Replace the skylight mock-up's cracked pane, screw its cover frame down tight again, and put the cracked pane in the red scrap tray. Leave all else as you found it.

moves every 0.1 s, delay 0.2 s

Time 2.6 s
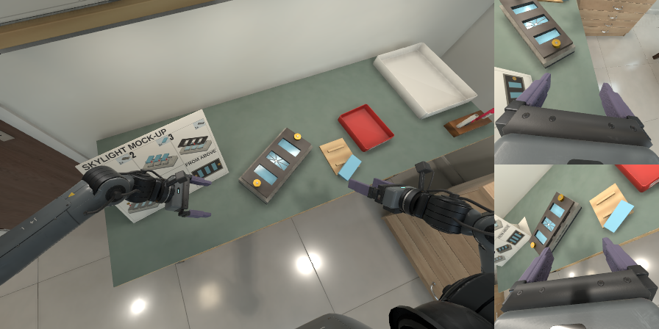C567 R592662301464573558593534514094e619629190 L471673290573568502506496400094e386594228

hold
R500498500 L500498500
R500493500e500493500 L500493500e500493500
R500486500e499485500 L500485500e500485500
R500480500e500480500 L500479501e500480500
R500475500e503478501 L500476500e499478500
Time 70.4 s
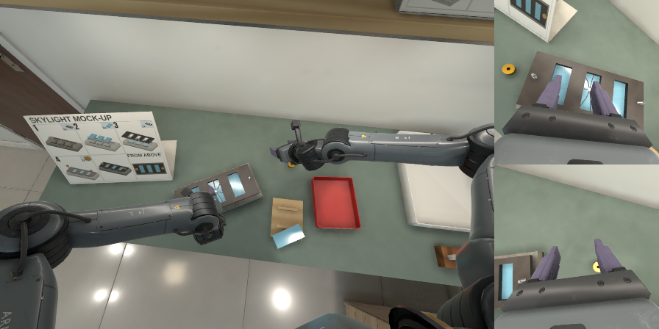C567 R533679346477577559593500536066e619590292 L462683302475573564591496540056e415590259

hold
hold
hold
R500501500
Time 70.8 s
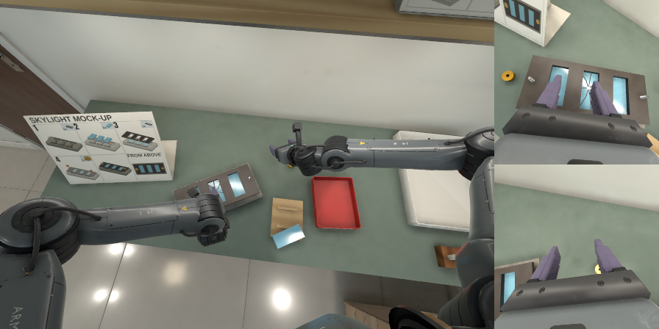C567 R533679347478574563595501532066e619590292 L463684302475571566593500536056e416590259

Re497498502 Le502496502
Re497496502 Le503494502
Re497495501 Le503494501
R500501500e496495501 L500501500e503492501
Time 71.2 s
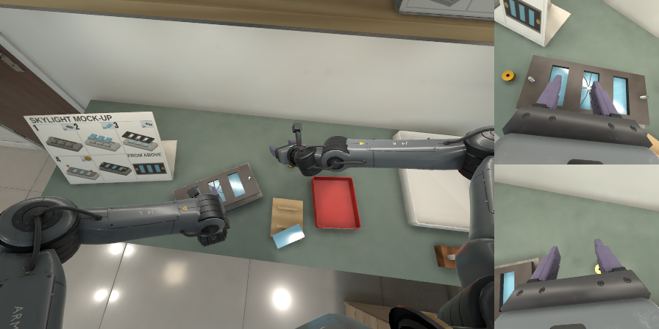C567 R533679347478574563595500532066e618590293 L463684302475571566593500536056e417589260

Re495494501 Le505490501
Re494492501 Le506488502
Re493491501 L500501500e507487502
Re493491501 Le508486502
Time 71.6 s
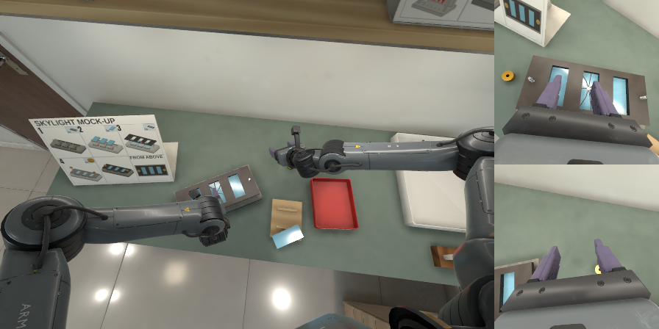C566 R530685347477574563594500535066e615592296 L461690301473571565592500538056e419591259

Re492491501 Le509486502
Re492490501 Le509486502
Re492490501 Le510486502
Re491491501 Le510487501
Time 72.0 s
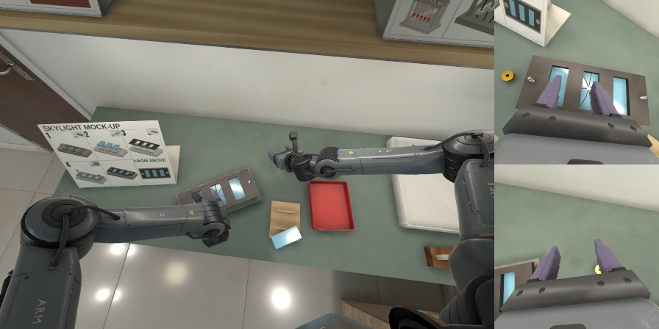C567 R529691346477575563594500534066e611594295 L460696301473571565593500538056e421591259

Re491491501 Le510488501
Re491491501 L500500499e510489500
Re491491500 Le510489500
Re490491500 Le510489499
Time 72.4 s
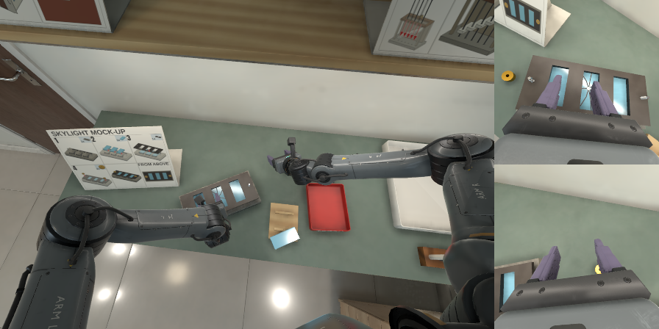C566 R532701343478574563594500533066e609599291 L462706298474571565593500537056e427595257

Re491492500 Le509491499
Re493494500 Le508493499
R500499499e495496499 L500499499e505495499
Re496496500 Le503496499
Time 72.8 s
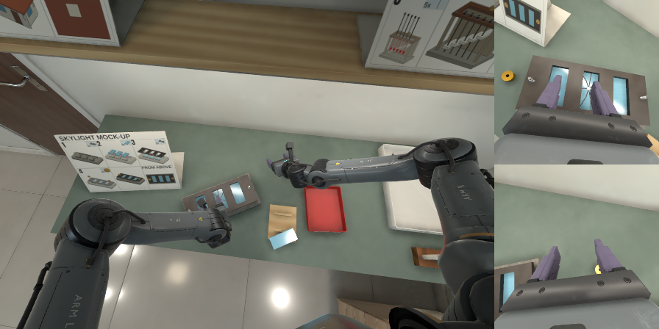C567 R532710346478574563594500533066e606605294 L462715301474571565593500537056e432601260

R500499500
hold
hold
hold
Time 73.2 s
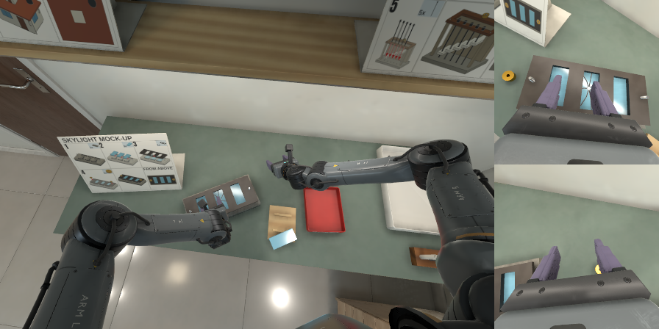C566 R532712347477574563594501534066e605606295 L462717301474571565593500537056e432602260

hold
L499506503e500505497
L499514505e500511494
L498518505e501515492
L497519506e501515492
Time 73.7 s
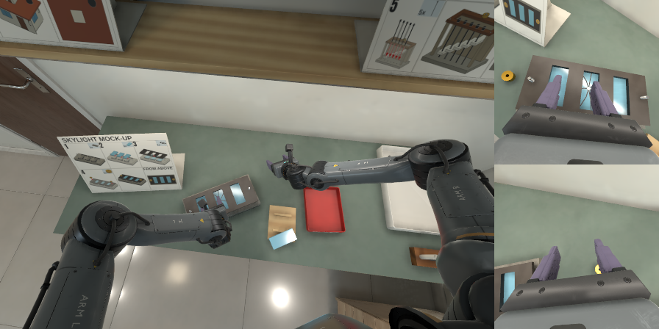C567 R534713345477574563594500534066e607607293 L464720300474571565593500538056e435605256

L498515505e501512493
L499509503e500508495
L499504502
hold
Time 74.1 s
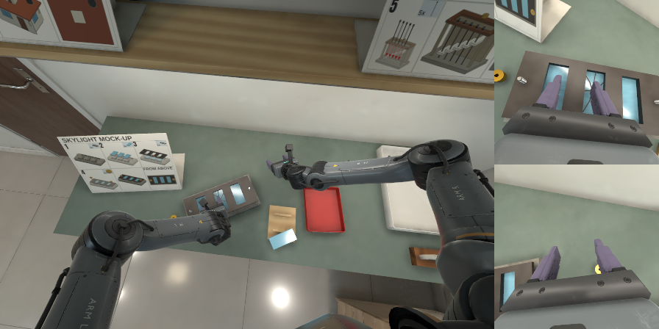C566 R532712347477574563594500534066e604605295 L461726305474571565593500537056e433610256

hold
L501499500500500500471
L500500500
L500501499e497501498
Le496502497
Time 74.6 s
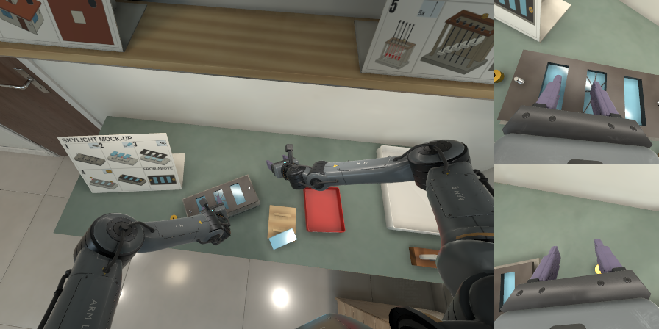C566 R532712347477574563594500534066e604606295 L461727305474571565593500537056e433610256

hold
hold
hold
hold
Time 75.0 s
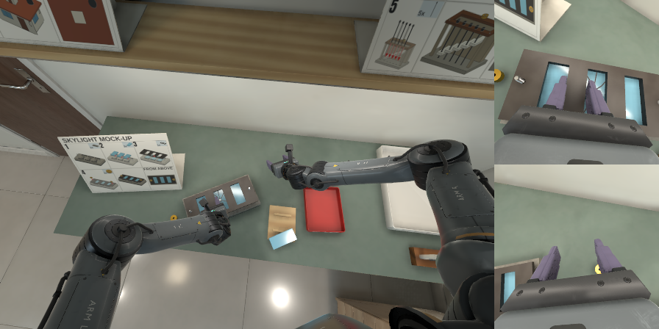C566 R532712347477574563594500534066e604606295 L461727305474571565593500537037e432611255

L500489501e490495500
R498500499 L500478501e479491499
R489501493 L499472501e473490496
R480502485 L496471499e473489495
R469503476 L481478492
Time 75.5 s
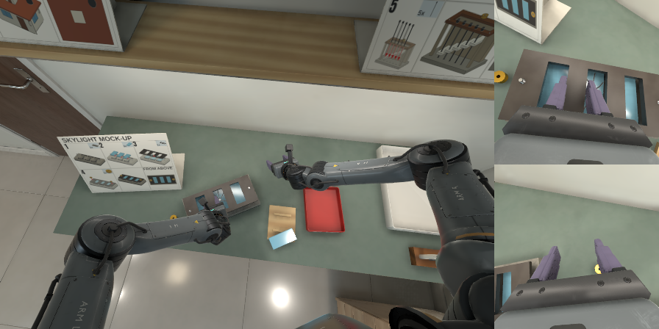C566 R531712346477574563594500533066e603606295 L461721305474571565593500537037e424608254

R462504472 L464487487
R457504469501499500500 L453494482e467481491
R458504468 L450497481e463485484
R459504468500499500500 L450499479e465487481
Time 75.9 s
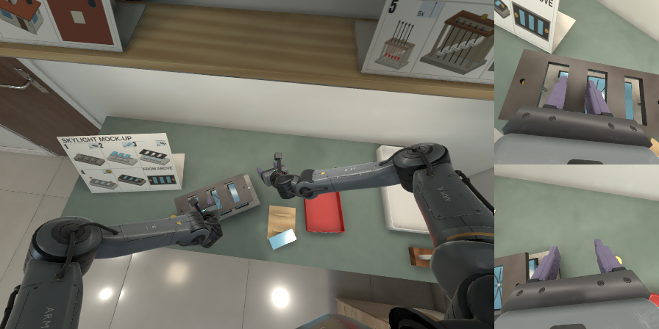C566 R516713336477574563594500534066e594613295 L450713301474571565593500537037e411600251

R459504470 L450499480e464491475
R459504470500499500500 L450499481e461497464
R459504468 L449499479e462500458
R460504469500499500500 L450499479e468499459
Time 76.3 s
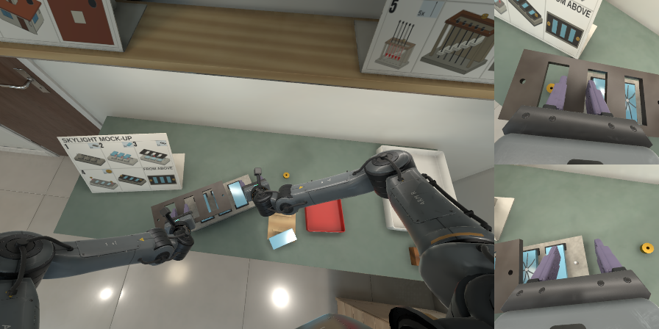C566 R498715322476574563594500535066e580620294 L427713292474571565593500537037e394596239

R461504471 L451498481e472497460
R467503477 L455498482e476498458
R474502481 L460499484e480501458
R483501486500499500500 L470499488e486502466
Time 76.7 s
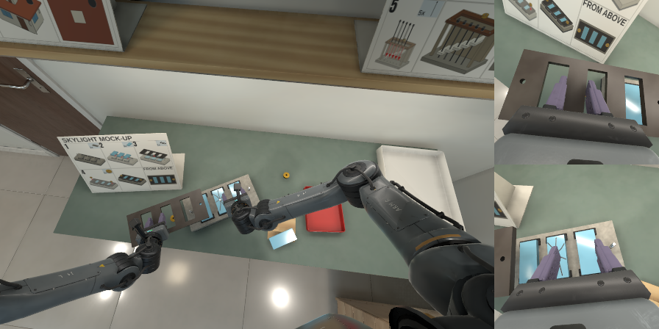C566 R480717308475574562593500536066e566626289 L405712283474571565593500537037e381595221

R489501491 L481499493e492501476
R494500496 L491499497e497502488
R497501498 L497499499e499501496
hold
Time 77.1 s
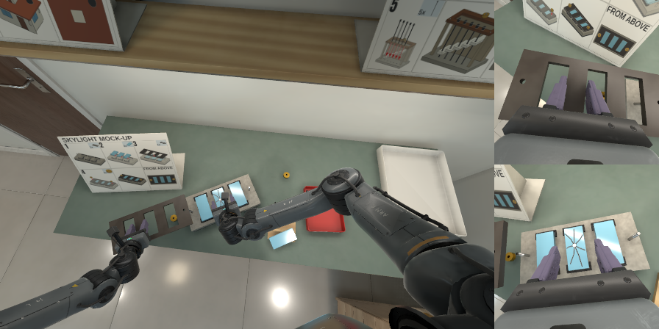C566 R473717303475574562593500537066e561628287 L394712278474571565593500537037e377596210

R499500500
hold
hold
hold
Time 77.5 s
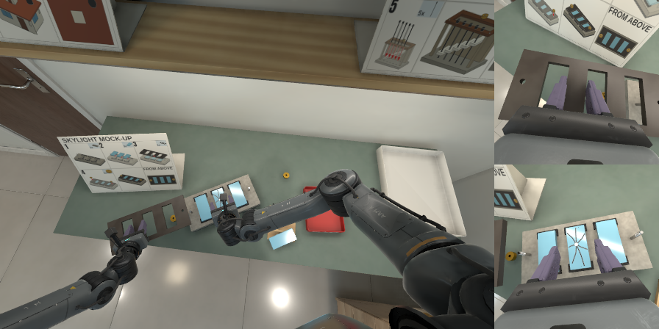C566 R473718302475574562593500537066e560628287 L393712278474571565593500537037e377596210

R499508503
R497517506
R496522507
R496522507
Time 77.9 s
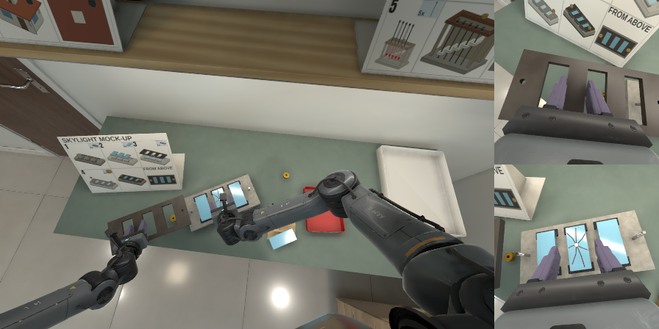C566 R472722304475574562593500537066e558630285 L393712278474571565593500537037e377596210

R497517506
R498511504
R499506502
hold
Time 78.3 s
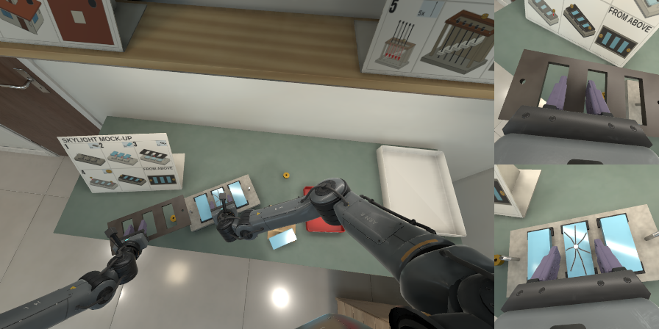C566 R471729306475574562593500537066e554632281 L393712278474571565593500537037e377596210

hold
R500499501500500500473
R500500501
hold
